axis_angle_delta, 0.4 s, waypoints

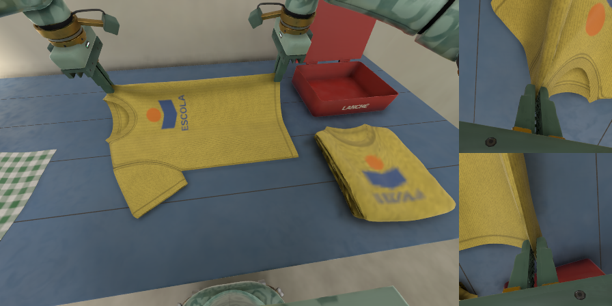R 672 -197 97, 15 1 -99, 99 2 15, 5. L 671 258 98, 17 0 -98, -98 0 -17, 4. Base. Head -7 54. Camera 241 -9 351, 58 -7 -81, -12 -99 0

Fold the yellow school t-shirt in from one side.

right position: 0.3 0.0 5.9; rotation: 0.01 -1.00 0.00 7.6; gripper: 0.7
left position: 0.2 0.0 5.9; rotation: 0.01 -1.00 0.00 7.1; gripper: 0.0
base: 0.0 0.0 0.0
head: 0.1 -0.2
